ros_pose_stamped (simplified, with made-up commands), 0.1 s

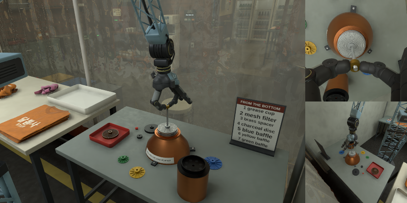R 488 -540 248, 8 -7 -99, 69 -71 11, 14, tips 0 -22 158, 30 103 173, 0 16 159, -30 107 171. Camera -402 -689 693, 88 22 -42, 22 -97 -3
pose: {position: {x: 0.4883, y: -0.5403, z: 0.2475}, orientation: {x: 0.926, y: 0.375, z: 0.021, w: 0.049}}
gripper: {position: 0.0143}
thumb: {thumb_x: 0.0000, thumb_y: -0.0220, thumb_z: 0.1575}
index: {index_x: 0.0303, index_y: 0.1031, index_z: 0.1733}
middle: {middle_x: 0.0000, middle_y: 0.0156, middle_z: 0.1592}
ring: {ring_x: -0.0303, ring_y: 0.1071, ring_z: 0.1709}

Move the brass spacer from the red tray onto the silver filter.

pose: {position: {x: 0.4882, y: -0.5402, z: 0.2424}, orientation: {x: 0.926, y: 0.374, z: 0.021, w: 0.049}}
gripper: {position: 0.0000}
thumb: {thumb_x: 0.0000, thumb_y: -0.0125, thumb_z: 0.1532}
index: {index_x: 0.0303, index_y: 0.1091, index_z: 0.1694}
middle: {middle_x: 0.0000, middle_y: 0.0006, middle_z: 0.1517}
ring: {ring_x: -0.0303, ring_y: 0.1085, ring_z: 0.1698}
